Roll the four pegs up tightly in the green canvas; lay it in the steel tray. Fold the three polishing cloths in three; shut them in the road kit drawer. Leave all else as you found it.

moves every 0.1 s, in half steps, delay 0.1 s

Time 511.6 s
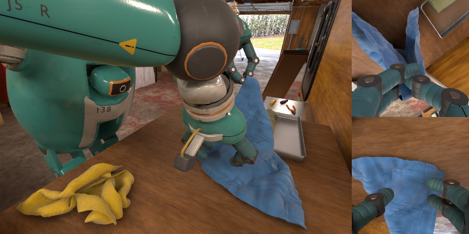C524 R521548323530583547417498556040t500471645i512528647m488528647e432486281 L543525366538589476590470531000t500498643i512504643m488497646e529451451

R498500515491502508500t500505500i500495500m500495500 L506516536508510505500
R497502518489502509500i500498500 L506520543509512506500
R497502521487502510500t500510497i500492498m500492498 L509522549510514505500
R495502522486504511500t500503499i500497499m500497499 L508524551510516505500
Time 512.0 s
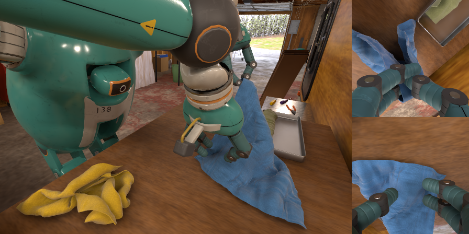C524 R520549326525588540418498557029t500477645i512522646m488522647e434483283 L544529375533592479593471521000t500498643i512504643m488497646e530453457

R497502525486504511500t500509497i500493498m500492498 L508526551511516507500
R497502525487504510500t500496502i500502501m500502501 L507528550511516507500
R498504523489504509500t500496502 L504526545510514505500e504512533
R497504521491504508500 L502526541509514504500e502510529
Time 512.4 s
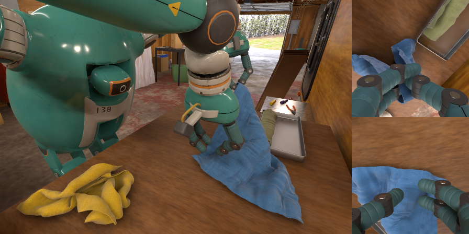C524 R519549331519593530420497560020t500481644i512518646m488518646e440479287 L545535386526595483596475508000t500498643i512504643m488497646e533457466

R497506521491504508500 L503528538508514505500e502514529
R499508524490504506500e523480521 L503530538509512506500
R499508524491504505500 L501528539508512505500
R500508526491502505500 L500528538508514505500
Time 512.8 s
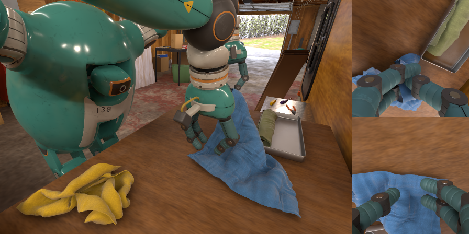C524 R519551336515596522422498563025t500478645i512520646m488520647e445476291 L545541394521597486597478497000t500498643i512504643m488497646e533460472

R497516525493502507500 L500536538508514505500
R500510526494504506500 L500532535506514506500
R501510528493504507500 L499532536506514506500
R500512531493504507500 L499534536508514505500
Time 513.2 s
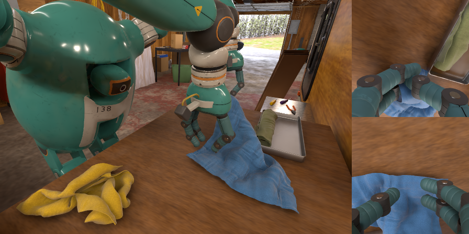C524 R518553342511598517424497565025t500478645i512520646m488520647e450474295 L545548402516598489597483485000t500498643i512504643m488497646e534464478

R500514531491504505500 L499534536509514506500
R501514532491506505500 L500534535509516506500
R504514537490506506500e537492541 L502538537507518507500
R505516542488508507500e541490547 L501542539508520509500e502520518
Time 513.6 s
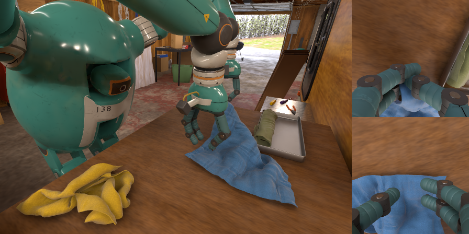C524 R518556347507599511426498567025t500478645i512520646m488520647e456473301 L545555409511599493596487475000t500498643i512504643m488497646e534468482

R506518543489508509500e540496550 L499544540509522511500e503518512
R506516541490508506500 L500538535508520509500e503512508
R503518536491506505500 L500536531508516509500
R505510527495504503500 L501524521506514506500
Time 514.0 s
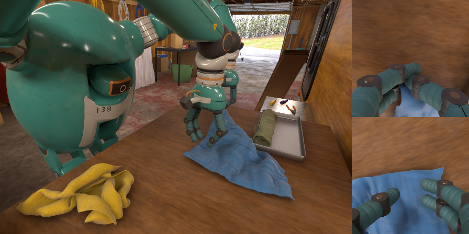C524 R519560356502600503430499572025t500478645i512520646m488520647e465472312 L544564418503600498591496460000t500498643i512504643m488497646e535472485

R502506515 L500514512
hold
R499500498500500500500
hold
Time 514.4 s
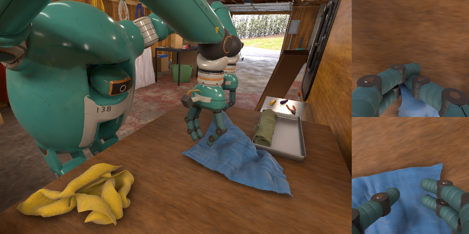C524 R520561360500600500432500573025t500478645i512520646m488520647e468472316 L545567421500600500589500454000t500498643i512504643m488497646e535474486

R500500500
hold
hold
R501498502
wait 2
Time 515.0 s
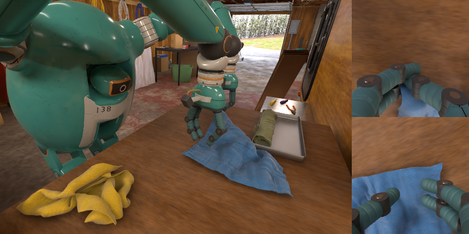C524 R520561360500600500432500573025t500478645i512520646m488520647e468472316 L544567421500600500589500454000t500498643i512504643m488497646e535474486

hold
R498508504500496500500
R495518510500492500500
R492526517500490500500
R491530520500488500500
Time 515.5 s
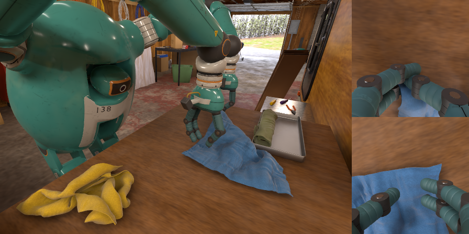C524 R520563361500600500430500571025t500478645i512520646m488520647e469473316 L544567421500600500589500454000t500498643i512504643m488497646e535474486

R492532517500488500500
R492532514500490500500e512512511
R491534512500494500500
R494536509500496500500 L500500500
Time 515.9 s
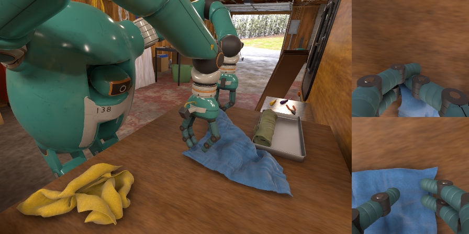C524 R518570365500600500424500565025t500478645i512520646m488520647e472476318 L544567421500600500589500454000t500498643i512504643m488497646e535474486

R494532506
R496528505500498500500
R498514501
hold
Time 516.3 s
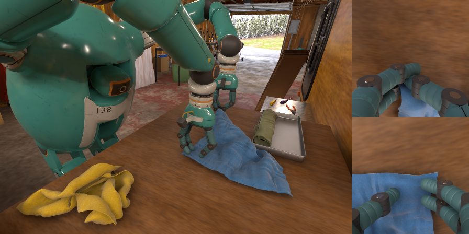C524 R517577367500600500422500563025t500478645i512520646m488520647e474480319 L544567421500600500589500454000t500498643i512504643m488497646e535474486

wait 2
R500502500
R500506500
R500508500
R500508500
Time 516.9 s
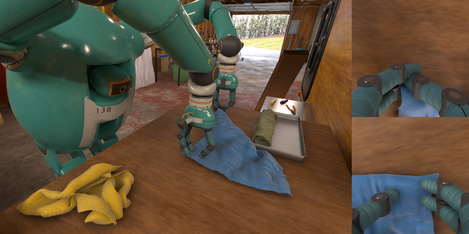C524 R517578367500600500422500563025t500478645i512520646m488520647e474481319 L545567421500600500589500454000t500498643i512504643m488497646e535474486

R498508501i500501500
Rt500499500m500501500
Rt500505500i500496500m500496500
Rt500504500
Rt500504500
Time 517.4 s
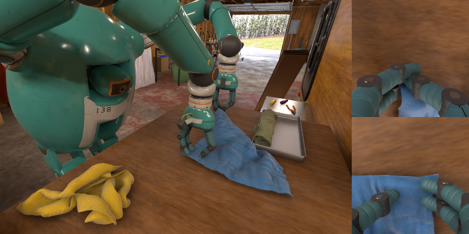C524 R517578367501600500422501563024t500479645i512520646m488520646e474481319 L544567421500600500589500454000t500498643i512504643m488497646e535474486

R500506500t500504500i500496500m500496500
Rt500504500i500496500m500496500
Rt500504500
Rt500504501i500496501m500496501
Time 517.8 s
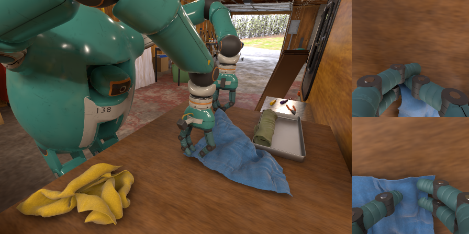C524 R517578367501600500422501563014t500484645i512515646m488515646e474481319 L544567421500600500589500454000t500498643i512504643m488497646e535474486

R497508499t500504501m500496501
Rt500504500i500496500m500496500
R499508498t500505500i500495500m500495500
Rt500505500i500495500m500495500
